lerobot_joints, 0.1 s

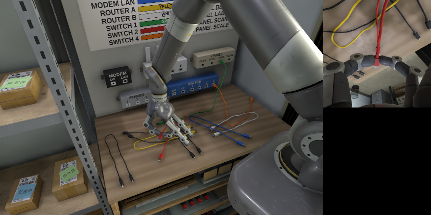R joints -12 40 -4 109 2 44 134, 535 105 100, -13 8 -99, -83 -55 6, 7, tips 0 -16 157, 30 126 156, 0 14 160, -30 126 156. Torso joints 884. Base. Camera 2 438 711, 68 -44 -59, -56 -82 -4
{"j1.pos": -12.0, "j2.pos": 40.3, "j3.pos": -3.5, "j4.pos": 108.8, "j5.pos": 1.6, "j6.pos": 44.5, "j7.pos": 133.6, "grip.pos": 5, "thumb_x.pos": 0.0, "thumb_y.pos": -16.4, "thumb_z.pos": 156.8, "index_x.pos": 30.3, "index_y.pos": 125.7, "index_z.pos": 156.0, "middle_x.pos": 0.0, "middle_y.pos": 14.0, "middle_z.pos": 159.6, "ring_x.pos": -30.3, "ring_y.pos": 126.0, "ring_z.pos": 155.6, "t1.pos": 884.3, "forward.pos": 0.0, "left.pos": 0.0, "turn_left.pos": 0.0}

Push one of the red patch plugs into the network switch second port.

{"j1.pos": -7.7, "j2.pos": 35.6, "j3.pos": -0.7, "j4.pos": 109.8, "j5.pos": -8.2, "j6.pos": 50.2, "j7.pos": 120.1, "grip.pos": 0, "thumb_x.pos": 0.0, "thumb_y.pos": 2.1, "thumb_z.pos": 145.0, "index_x.pos": 30.3, "index_y.pos": 126.0, "index_z.pos": 155.7, "middle_x.pos": 0.0, "middle_y.pos": -17.1, "middle_z.pos": 137.1, "ring_x.pos": -30.3, "ring_y.pos": 126.1, "ring_z.pos": 155.5, "t1.pos": 883.9, "forward.pos": 0.0, "left.pos": 0.0, "turn_left.pos": 0.0}
